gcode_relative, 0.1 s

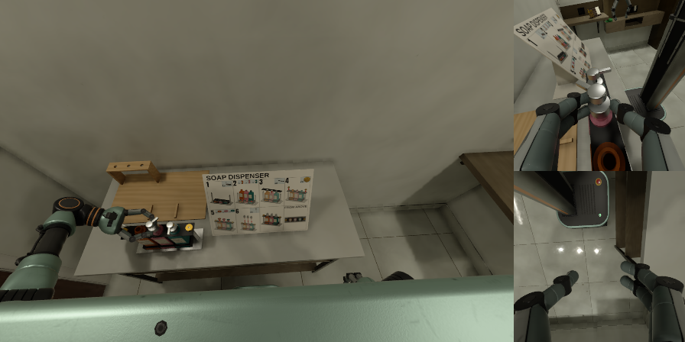R 129 -303 958, 0 0 -100, 100 0 0, 60, tips 0 -39 145, 12 38 146, -12 38 146. L 373 360 992, -6 -86 -51, -97 17 -16, 22, tips 0 22 145, 12 -15 146, -12 -19 146. Base. Camera 122 -3 1685, 56 -3 -83, -5 -100 0

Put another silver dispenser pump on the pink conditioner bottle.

T1 G91 G1 X0.0 Y0.0 Z0.0 A0.0 B0.0 C0.0 S60.1
T2 G91 G1 X0.6 Y0.6 Z-1.7 A0.0 B-0.4 C0.0 S7.3
